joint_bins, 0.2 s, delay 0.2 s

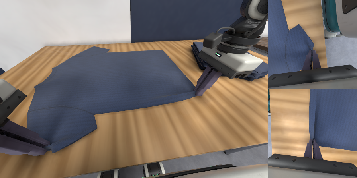R joints 138 66 -116 119 -65 97 -39, 355 -299 14, 1 0 -100, 100 -1 1, 5. L joints -3 133 37 142 -40 73 -31, 235 211 14, 0 -1 -100, -100 1 0, 5. Torso joints 101. Base. Head -8 45. Camera 150 -11 273, 70 -10 -71, -14 -99 0

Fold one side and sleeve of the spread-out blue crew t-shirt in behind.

129 127 129 127 130 130 128 12 135 125 130 125 132 134 127 11 128 128 128 128 128 128
